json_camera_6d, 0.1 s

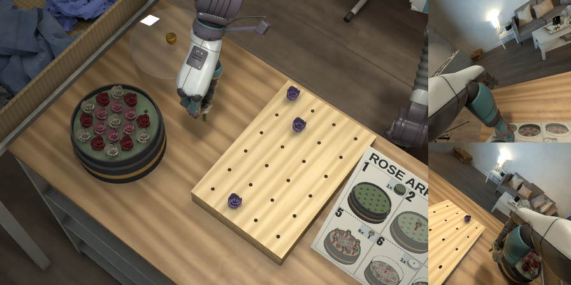R -26 -83 1431, 3 47 88, -53 76 -38, 15, tips 21 32 153, 24 80 155, 8 55 79. L 417 257 1143, 3 45 89, 30 -85 43, 119, tips 21 13 152, 30 -130 154, 6 -130 154. Camera 1441, -3 -45 -89
{"right": {"position": [-0.026, -0.083, 1.431], "rotation": [0.849, 0.455, -0.268, -0.527, 0.759, -0.382], "gripper": 0.015, "thumb": [0.021, 0.032, 0.153], "index": [0.024, 0.080, 0.155], "middle": [0.008, 0.055, 0.079]}, "left": {"position": [0.417, 0.257, 1.143], "rotation": [-0.954, -0.256, 0.158, 0.300, -0.854, 0.426], "gripper": 0.119, "thumb": [0.021, 0.013, 0.152], "index": [0.030, -0.130, 0.154], "middle": [0.006, -0.130, 0.154]}}

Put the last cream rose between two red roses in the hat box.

{"right": {"position": [-0.081, -0.101, 1.443], "rotation": [0.849, 0.458, -0.263, -0.528, 0.758, -0.384], "gripper": 0.000, "thumb": [0.022, 0.042, 0.151], "index": [0.025, 0.068, 0.152], "middle": [0.008, 0.055, 0.079]}, "left": {"position": [0.417, 0.258, 1.143], "rotation": [-0.953, -0.256, 0.159, 0.300, -0.854, 0.425], "gripper": 0.119, "thumb": [0.021, 0.013, 0.152], "index": [0.030, -0.130, 0.154], "middle": [0.006, -0.130, 0.154]}}
